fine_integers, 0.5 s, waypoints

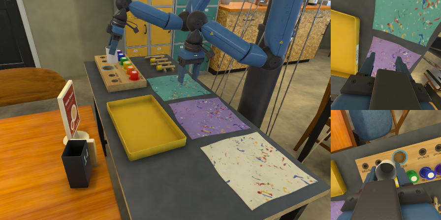R 646 -184 155, 33 3 -94, 8 -100 0, 53. L 351 132 129, 4 -3 -100, -96 -26 -3, 60. Base. Camera 663 914 509, -23 -81 -54, -97 24 5
64564,-18443,15489,-30769,-1270,-5293,5299,35126,13224,12916,-24922,19090,-742,5983,0,0,0

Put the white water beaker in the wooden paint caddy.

67032,-24218,13089,-30933,-40,-5368,4965,35064,13260,13031,-25045,18959,-787,5983,-9,-30,-4
